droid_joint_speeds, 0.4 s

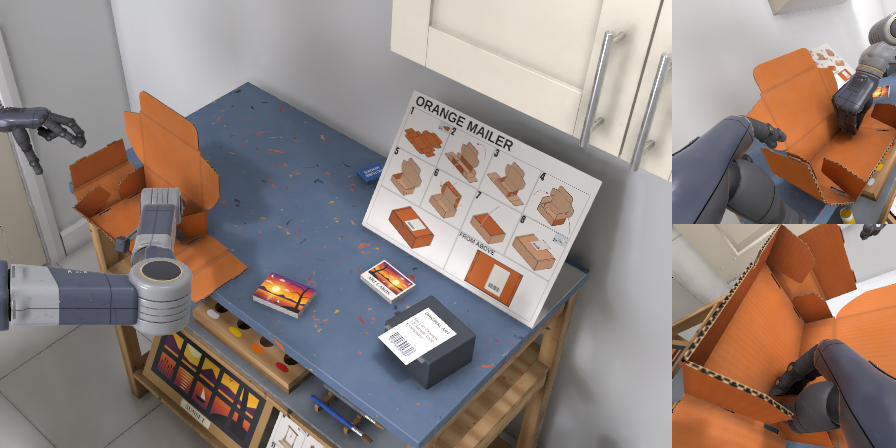R joints 34 78 -103 78 84 -30 -40, 593 -70 801, 40 -7 -91, 23 97 2, 0, tips 16 37 125, 23 52 126, 6 49 123, -10 43 56, -22 42 51. L joints 42 29 -21 91 74 -83 -40, 525 200 904, 20 -54 -82, -70 50 -51, 96, tips 15 9 124, 24 -102 126, 6 -102 126, -10 -40 66, -21 -39 60. Torso joints 507. Base. Camera -202 -1172 2039, 56 48 -68, 65 -76 0

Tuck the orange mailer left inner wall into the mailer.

[0.00, 0.00, 0.00, 0.00, 0.00, 0.00, 0.00, 1.00, 0.000, 0.000, 0.000, 0.000, 0.000, 0.000, 0.000, 0.000, 0.000, 0.000, 0.000, 0.000, 0.000, 0.000, 0.000, 0.07, -0.58, 0.15, 0.09, 0.05, 0.44, -0.12, 0.00, 0.000, 0.000, 0.000, 0.000, 0.000, 0.000, 0.000, 0.000, 0.000, 0.000, 0.000, 0.000, 0.000, 0.000, 0.000, 0.000, 0.000, 0.000, 0.000]
